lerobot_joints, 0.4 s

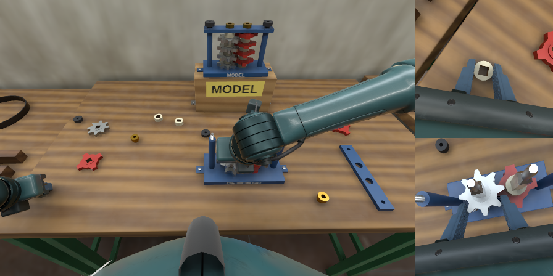R joints 101 29 -113 126 -124 76 106, 420 -81 88, 50 -1 -86, 0 -100 1, 53. L joints 81 94 -113 128 -149 52 80, 380 430 16, 54 20 -82, 36 -93 0, 29. Torso joints 370. Base. Camera 110 -1 479, 70 -1 -72, -2 -100 0
{"right_j1.pos": 100.8, "right_j2.pos": 28.7, "right_j3.pos": -113.0, "right_j4.pos": 126.5, "right_j5.pos": -123.8, "right_j6.pos": 76.4, "right_j7.pos": 105.6, "right_grip.pos": 48, "left_j1.pos": 81.1, "left_j2.pos": 94.1, "left_j3.pos": -112.6, "left_j4.pos": 127.9, "left_j5.pos": -148.7, "left_j6.pos": 52.2, "left_j7.pos": 79.9, "left_grip.pos": 26, "t1.pos": 370.3, "forward.pos": 0.0, "left.pos": 0.0, "turn_left.pos": 0.0}

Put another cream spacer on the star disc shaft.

{"right_j1.pos": 100.7, "right_j2.pos": 28.7, "right_j3.pos": -113.1, "right_j4.pos": 126.5, "right_j5.pos": -123.9, "right_j6.pos": 76.4, "right_j7.pos": 105.7, "right_grip.pos": 62, "left_j1.pos": 81.1, "left_j2.pos": 94.1, "left_j3.pos": -112.6, "left_j4.pos": 127.9, "left_j5.pos": -148.6, "left_j6.pos": 52.2, "left_j7.pos": 79.8, "left_grip.pos": 0, "t1.pos": 370.1, "forward.pos": -0.2, "left.pos": 0.1, "turn_left.pos": 0.0}
